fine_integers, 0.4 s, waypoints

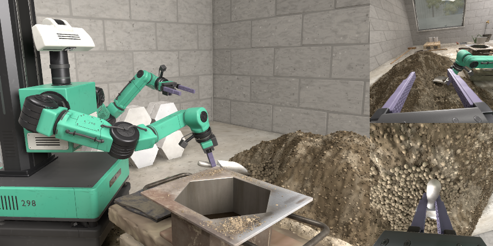R 579 95 202, 27 21 -94, -25 96 14, 17. L 454 340 473, 77 -61 -17, -62 -79 0, 80. Camera 580 -1072 633, -9 97 -21, 100 9 -3
57943,9493,20242,-3266,28083,2632,1699,45377,33980,47298,20116,-6939,16890,8000

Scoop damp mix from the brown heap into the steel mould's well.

58005,9497,20207,-3264,28078,2634,0,45382,33980,47289,20127,-6951,16885,8000
